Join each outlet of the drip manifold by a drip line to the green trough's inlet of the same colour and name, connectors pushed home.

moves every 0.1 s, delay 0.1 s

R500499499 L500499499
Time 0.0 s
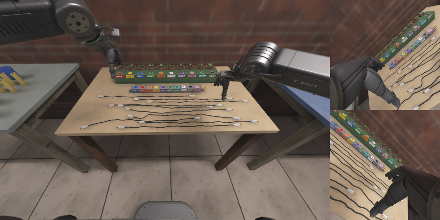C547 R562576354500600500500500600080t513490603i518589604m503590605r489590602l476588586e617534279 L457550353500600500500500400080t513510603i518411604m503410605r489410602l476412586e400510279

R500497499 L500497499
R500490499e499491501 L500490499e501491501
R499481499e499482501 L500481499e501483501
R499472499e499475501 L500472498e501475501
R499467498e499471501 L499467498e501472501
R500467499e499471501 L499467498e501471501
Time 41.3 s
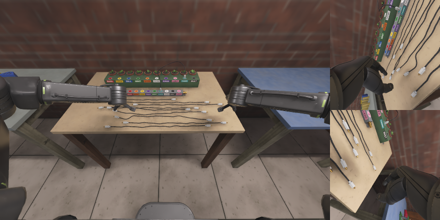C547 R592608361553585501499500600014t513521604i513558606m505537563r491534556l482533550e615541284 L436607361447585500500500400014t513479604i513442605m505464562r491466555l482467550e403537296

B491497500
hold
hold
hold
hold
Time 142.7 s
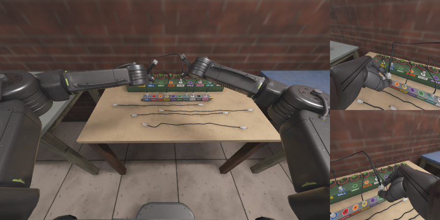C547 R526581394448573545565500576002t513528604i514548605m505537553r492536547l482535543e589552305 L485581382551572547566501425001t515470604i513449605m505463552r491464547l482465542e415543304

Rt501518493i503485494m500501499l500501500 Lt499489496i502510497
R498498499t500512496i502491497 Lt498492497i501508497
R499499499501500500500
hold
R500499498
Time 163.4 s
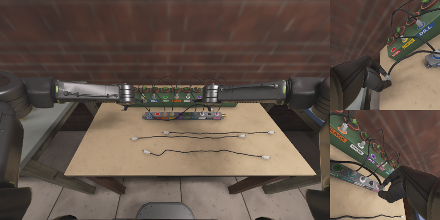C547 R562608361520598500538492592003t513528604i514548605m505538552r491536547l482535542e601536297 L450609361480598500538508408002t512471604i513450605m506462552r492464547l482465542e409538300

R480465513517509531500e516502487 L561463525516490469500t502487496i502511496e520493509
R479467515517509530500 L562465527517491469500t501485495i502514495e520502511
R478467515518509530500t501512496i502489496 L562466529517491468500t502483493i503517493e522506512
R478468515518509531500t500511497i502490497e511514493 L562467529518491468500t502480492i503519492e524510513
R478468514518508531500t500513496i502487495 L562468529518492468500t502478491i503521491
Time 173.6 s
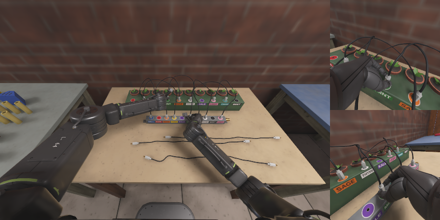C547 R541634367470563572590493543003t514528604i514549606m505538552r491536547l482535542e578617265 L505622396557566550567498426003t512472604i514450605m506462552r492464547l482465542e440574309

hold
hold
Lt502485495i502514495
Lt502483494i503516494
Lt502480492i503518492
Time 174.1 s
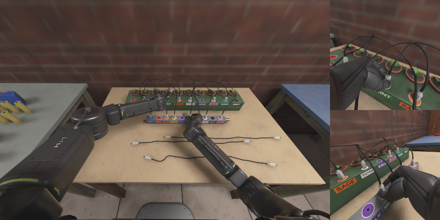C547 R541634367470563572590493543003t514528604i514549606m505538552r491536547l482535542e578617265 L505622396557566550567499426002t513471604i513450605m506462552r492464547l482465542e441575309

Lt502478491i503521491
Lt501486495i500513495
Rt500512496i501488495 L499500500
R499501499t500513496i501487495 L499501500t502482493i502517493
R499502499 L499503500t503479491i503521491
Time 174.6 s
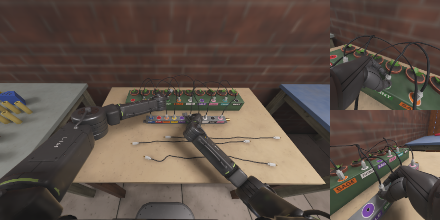C547 R541634367470563572590493543003t514528604i514549605m505538552r491536547l482535542e578617265 L505623396557566550567498426002t513471604i514451605m506462552r492464547l482465542e441575309

R499504498t501514495 L499505499t503476490i503523489
R499506498t501515494i502485494 L499507499t503473487i504526486
R499508499t501518493i503482493 L499509499t504470485i506529484
R499509499t502520491i504479490 L500510499t504469484i506530483
R499511499t502523490i505476488 L500511499
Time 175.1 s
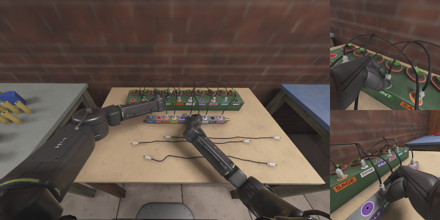C547 R541635367470562572590493543002t514529603i513549606m505538552r491536547l482535542e578618265 L504624397557566550567499426001t514470604i514451605m506462552r492464547l482465542e441576309

R499511499t502525488i505473485 L501512499
R499509499t502527486i506470483 L500509499
hold
R499505500t500526487 L500506500
R499501500 L500502500
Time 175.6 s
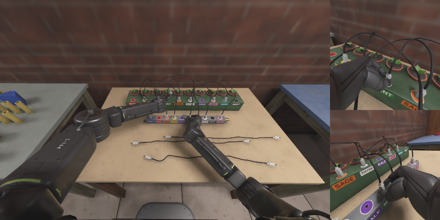C547 R541637368470562573590493543001t516530603i514550605m505538552r491536547l482535542e577618266 L504626397557565550567499426001t516470604i514451605m506462552r492464547l482465542e442577309

R499498500 L500499500
R499496499 L500497500
L500497499
hold
hold
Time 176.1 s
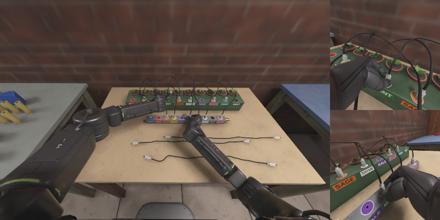C547 R541636367470563572590493543001t514530603i513549605m505538552r491536547l482535542e577618264 L504625396557566550567499426001t514470604i513451605m506462552r492464547l482465542e441576308

hold
Lt502476489i505524488
Lt501484494i503516494
Lt500485495i502515495
L500498499
Li503516494
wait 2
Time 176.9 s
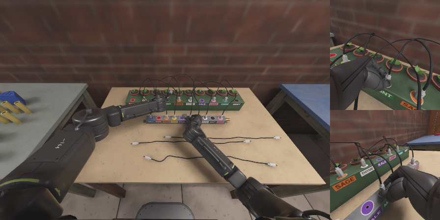C547 R541636366470563572590493543001t514530603i513549605m505538552r491536547l482535542e577618264 L504625396557566550567498426002t513471605i513450606m506462552r492464547l482465542e441576308

R500500499t500514495i503483493 L500500498t501486495i502514495m500501501r500500501l500500501
Rt501500500i500499500 Lt500494498i501505498m500499503r500501503
Rt500499500i500501500 Lt500505499i500495499m500501507r500502507l501502504
Rt500499500i500501500 L500499499t499508500i499492500r500501505l501502506e502496501
Rt500499499i500501499 Lt499509500i499492500
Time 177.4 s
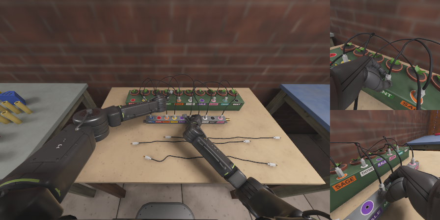C547 R541636367470563572590493543004t514528604i513552606m505538552r491536547l482535542e578618264 L505625396557566550567498426005t513473604i513447605m506463557r492466552l482466545e441577308

Rt500498500i500502500 Lt499505500i499495500m500500502r500500502
Rt499493500i499507499m500499504r500499503l500499502 Lt500502500i500499500m500500502l500500502
Rt499493501m500500504l500499504 Lr500500502
Rt499496501i500504500m500497505r500498506l500499503 Lm500500502
Rm500499505r500500503l501499505 Lr500500501
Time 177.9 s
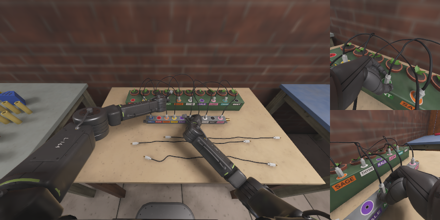C547 R541636367470563572590494543014t513521604i512558605m506538556r492535550l482534545e577618264 L505625396557566550567498426015t512480604i513442605m506463561r492466555l482467550e442575308

R500498498m500501503r500501503 L499499498
R501496496m500501503r500500502 L498497497
R502494493 L495494495
R504488488500499500500m500499503l500500501 L491489492
R507482483499497500500t500499500r500499501e519496493 L488483489500501501500
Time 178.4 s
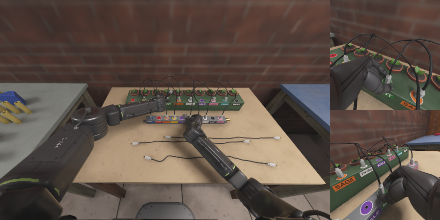C547 R541635365470563572590494543014t513521604i513559605m506536561r492535554l482533549e579618263 L503623395557566550567498426015t512480604i513442605m506463562r492466556l482467550e439575308

R510474479498491498500 L485474487499505502500
R512468478496485497500 L484465486498509505500
R514463480494479495500r500500501 L484455486496514507500e465465500
R513459483492473494500 L486447487495519510500e467455500
R513457485491469493500 L487442488494522511500e472449500
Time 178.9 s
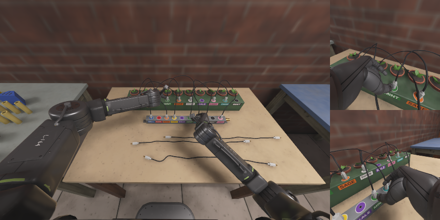C547 R546622357459568561579493561014t513520604i513559605m506536563r492534556l482533550e594611261 L498610390557571540557500418015t512480604i513442605m506463562r492466556l482467550e427565308

R513456485490467493500 L487441488494524513500e476448498
R513455485490467492500e539460505 L485446485494523514500e478450495
R513455485490467492500e546443507 L482454480493521517500
R515459486490469490500 L477468472493516520500
R520465488491472487500 L472481466493512523500
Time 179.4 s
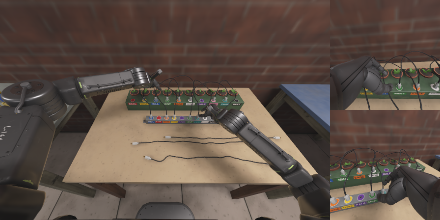C547 R550608352448579533548496587014t513520604i513559605m506536563r492534556l482533550e610597262 L492592384552583519533502406015t512480604i513442605m506463562r492466556l482467550e419549307

R527476490491477482500 L467493461493508526500
R532485492492482477500 L465501457493505527500
R537494494494486472500 L463506456493504528500
R540501495495489469500 L462508455493504529500e488479489
R541504496495490467500e508477503 L461510457493504529500e494471490
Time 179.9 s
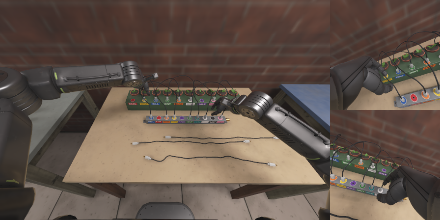C547 R562601348467594511521496598014t513520604i513559605m506536563r492534556l482533550e621579264 L479591369521597508523503403015t512480604i513442605m506463562r492466556l482467550e411539302

R542506496495491466500e507477503 L460513460493503530500e500464490
R543506496496491465500e507476502 L458518465494503530500e506464493
R543507495496492466500e506481501 L456522469494503530500e510470496
R543507495496492466500 L454525473494503530500e508481498
R542508495496492466500 L454527476494503529500e512485501
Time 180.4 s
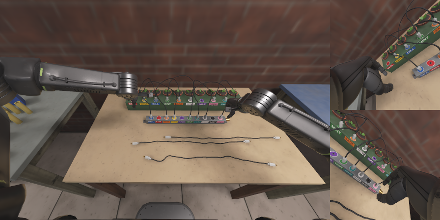C547 R581604346512599504507495600014t513520604i513559605m506536563r492534556l482533550e624570264 L462597354482598500517503401015t512480604i513442605m506463562r492466556l482467550e410527298

R539507495496492468500 L456527479494502527500e515489504
R534507496497493472500 L460524482495502524500e515492505
R527505496498494478500 L469518486496501519500
R518503497498496485500 L478513490497501514500
R510502498499498491500 L487507494
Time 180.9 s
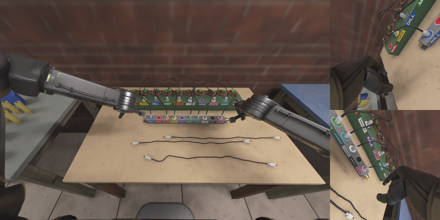C547 R596607345548588503496499600014t513520604i513559605m506536563r492534556l482533550e625567263 L446606346452587494513501401015t512480604i513442605m506463562r492466556l482467550e414522299

hold
hold
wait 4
L499500499
L499501499
hold
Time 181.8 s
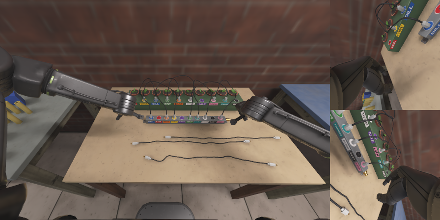C547 R598607345553585503495500600014t513520604i513559605m506536563r492534556l482533550e625567263 L443608345447585493513500401015t512480604i513442605m506463562r492466556l482467550e415523300

hold
hold
B499500500
B493497500
B481493499
B467488499
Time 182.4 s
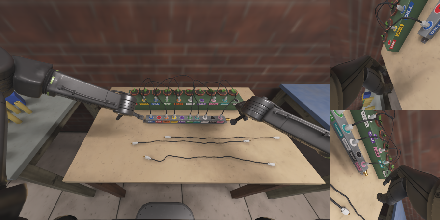C547 R598607344553585502495500600014t513520604i513559605m506536563r492534556l482533550e626567259 L443609345447585493513499401015t512480604i513442605m506463562r492466556l482467550e416523297

B455484499
B447481499
B444480498
B445480498
B450482498
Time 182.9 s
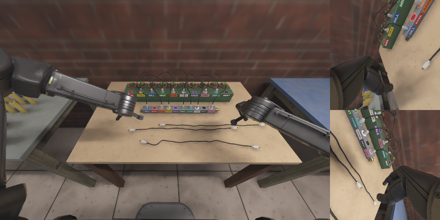C547 R598607345553585503495500600014t513520604i513559605m506536563r492534556l482533550e626567260 L443608345447585493513500401015t512480604i513442605m506463562r492466556l482467550e416523298

B458485499
B469489499
B482493500
hold
hold
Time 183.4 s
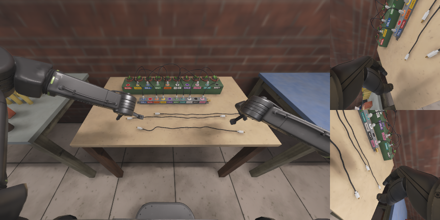C547 R598607346553585503495500600014t513520604i513559605m506536563r492534556l482533550e624568265 L443608346447585493513500401015t512480604i513442605m506463562r492466556l482467550e414523302

hold
hold
hold
hold
hold
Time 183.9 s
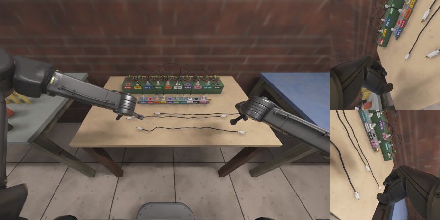C547 R598607345553585503495500600014t513520604i513559605m506536563r492534556l482533550e625567262 L443608345447585493513500401015t512480604i513442605m506463562r492466556l482467550e415523299

hold
R499504504500500499500 L499505504500500501500
R499510509500500498500 L500510508500500502500
R499521519500500496500 L500520516500500504500
R500531530500500494500 L501530524499500506500
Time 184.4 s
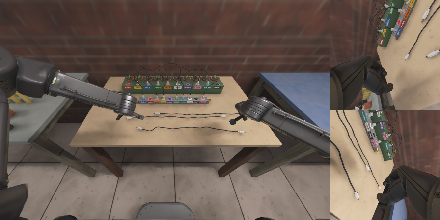C547 R598609347554584503495500600014t513520604i513559605m506536563r492534556l482533550e624569265 L443610347446584493513500401015t512480604i513442605m506463562r492466556l482467550e417525302

R500540539501499492500 L501540532499500507500
R500544544501499491500 L501545536499501508500e535538523
R499547545501499490500 L501547538500501509500
R499547545501499490500 L501546538500501509500
R499546544501499490500 L501545536500501509500
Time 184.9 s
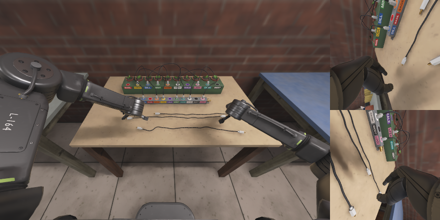C547 R599623361561579503495501600014t513520604i513559605m506536563r492534556l482533550e615578274 L443624358439578491513499401015t512480604i513442605m506463562r492466556l482467550e427536308

R499543541501499491500 L501542534500501508500
R499534533501499493500 L501535527500501506500e525548505
R499524523501499495500 L501525520500501504500e516538501
R499513513 L500514511
R499506506 L499506504
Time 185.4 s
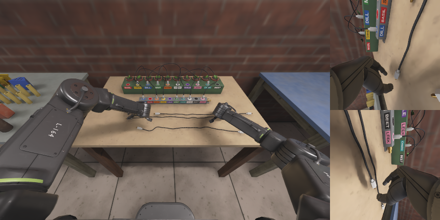C547 R599639376569572503494501600014t513520604i513559605m506536563r492534556l482533550e601587285 L444639371431571490513499401015t512480604i513442605m506463562r492466556l482467550e438554312

R499502501501500499500
R499500500
hold
hold
R499505497 L499506498e501511500
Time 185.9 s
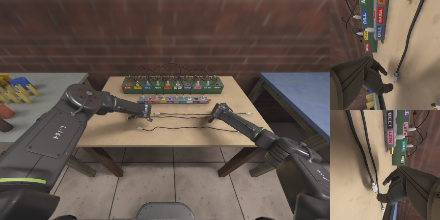C547 R599641378571571504494500600014t513520604i513559605m506536563r492534556l482533550e599588286 L444641373430571491512500401015t512480604i513442605m506463562r492466556l482467550e439557312

R499510495 L500511496501499501500e499517497
R499512493 L500512493
R500509492 L500509490
R500507493 L500507491500500500500
R500506495 L500506493
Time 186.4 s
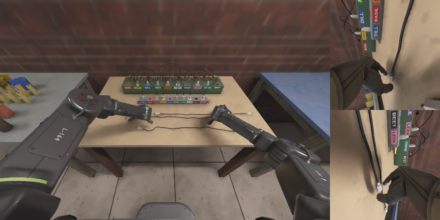C547 R599644376571571504494500600014t513520604i513559605m506536563r492534556l482533550e599589285 L444645371430570491513500401015t512480604i513442605m506463562r492466556l482467550e438561311

R499505499 L500506498
R499505501 L499506501
Ri500499500 Le501509499
hold
hold
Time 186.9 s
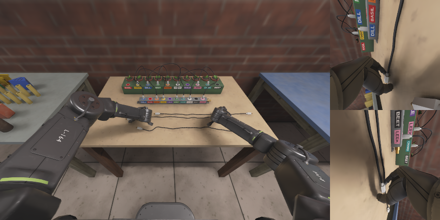C547 R599647376571571504494500600014t513520604i513559605m506536563r492534556l482533550e598590285 L444647370430570491513500401015t512480604i513442605m506463562r492466556l482467550e439563311

hold
hold
R500500500t500502500i500497500 Lt500498500i500503500
R499501500t500504500i500494500 L500501499t500495500i500505500
Rt500504500 L500500499i500506500
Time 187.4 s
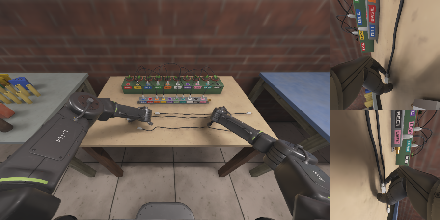C547 R599647377571571504494500600012t512522604i512557606m506536563r492534556l482533550e598590286 L444647371430570491513500401012t512478604i512444606m506463562r492466556l482467550e438564311

R500502499t500504500i501493500 L500499499t501496500i501506500
R500501498t500504500i501492499 Lt501496500i501507499
Rt500504500i501491499 L499500499t500496500i501508499
R500501498500500500500t500504500i501490499 Lt500498500i501505500
Rt500502500i501494499 Lt501492498i502510497m500500499r500500499l500500499
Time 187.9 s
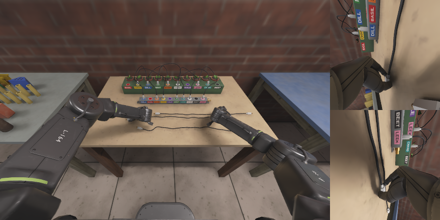C547 R599646377571571505494500600005t512527605i513552607m506536563r492534556l482533550e598590286 L444647371430570491513500401005t512474605i513449606m506463562r492466556l482467550e438564311

Rt501508497i502487495m500500499r500500499l500500499 Lt502482493i503518492m500500497r500500497l500500498
Rt502518493i504479490m500500497r500500497l500500498 Lt503475489i505524487
Rt503525489i505473486 Li504522489m500500497r500500498l501500498
Ri505475488m500500497r500500498l501500498 Lt503475489i504523489m500500497r500500498l501500498
R500501498t503523490m500500497r500500498l501501498 Lt503476490r500500498
